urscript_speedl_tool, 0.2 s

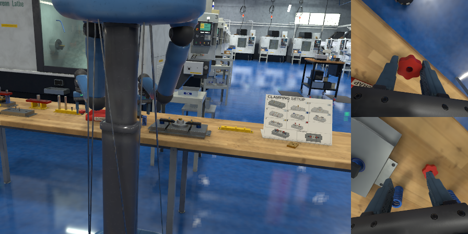R -186 487 1812, 0 100 0, -84 0 -54, 62. L -560 473 1728, -1 100 0, -93 0 -35, 43. Base. Camera 600, 1 27 96, 100 -5 0

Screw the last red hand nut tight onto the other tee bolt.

speedl(in_tool([-0.069, 0.147, 0.123, 0.02, 0.01, -0.72]), a=5) # right
rq_move(88) # right
speedl(in_tool([0.026, -0.011, -0.005, 0.03, -0.01, 0.14]), a=5) # left
rq_move(166) # left
set_base([0.000, 0.000, 0.00])
